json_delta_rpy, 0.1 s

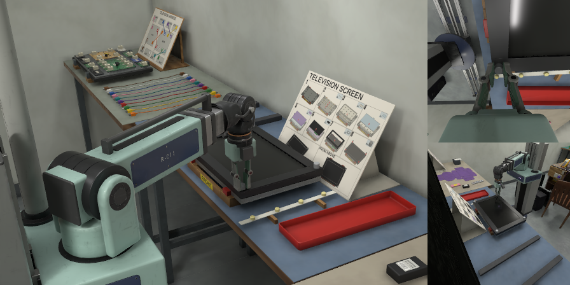R 507 232 890, 0 0 -100, 100 0 0, 17. Base. Camera -118 -1017 1632, 37 84 -40, 90 -43 -6

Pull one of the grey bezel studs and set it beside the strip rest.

{"arm": {"position": {"x": 0.0, "y": 0.0, "z": 7.0}, "grip": 0.00}, "base": {"forward": 0.0, "left": 0.3, "turn_left": 0.0}}
